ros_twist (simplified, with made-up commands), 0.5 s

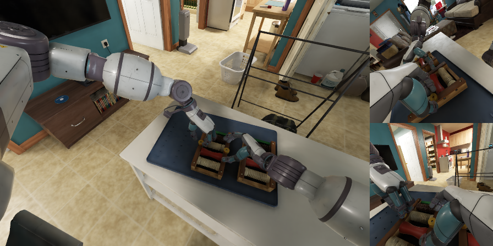R 587 -14 857, -1 68 -74, 99 11 8, 82, tips 25 8 154, 33 110 155, 10 110 154. L 585 113 872, -1 1 -100, 6 100 1, 26, tips 21 -35 154, 34 -81 154, 9 -81 155. Camera 169 29 1473, 61 23 -76, 36 -93 0

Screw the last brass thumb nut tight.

right_twist: {linear: {x: 0.000, y: 0.000, z: 0.000}, angular: {x: 0.00, y: 0.00, z: 0.00}}
right_gripper: {position: 0.082}
right_thumb: {thumb_x: 0.000, thumb_y: 0.000, thumb_z: 0.000}
right_index: {index_x: 0.000, index_y: 0.000, index_z: 0.000}
right_middle: {middle_x: 0.000, middle_y: 0.000, middle_z: 0.000}
left_twist: {linear: {x: -0.003, y: -0.001, z: -0.001}, angular: {x: -0.01, y: 0.00, z: 0.87}}
left_gripper: {position: 0.026}
left_thumb: {thumb_x: 0.000, thumb_y: 0.000, thumb_z: 0.000}
left_index: {index_x: 0.000, index_y: 0.000, index_z: 0.000}
left_middle: {middle_x: 0.000, middle_y: 0.000, middle_z: 0.000}
